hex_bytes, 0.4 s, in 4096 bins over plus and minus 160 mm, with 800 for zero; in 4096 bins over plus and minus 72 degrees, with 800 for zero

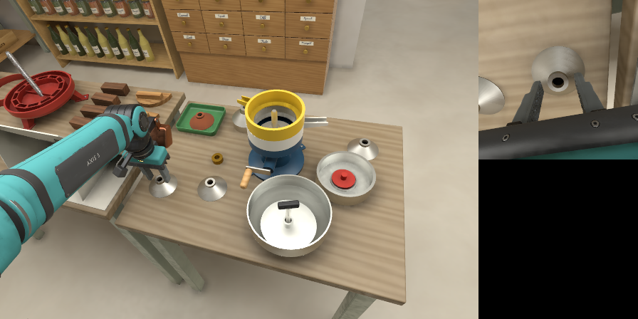R -323 676 501, 1 100 -1, -97 1 24, 46. Camera 721, -9 78 62, 99 12 0

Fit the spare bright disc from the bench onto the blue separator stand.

8057FE808800800800949
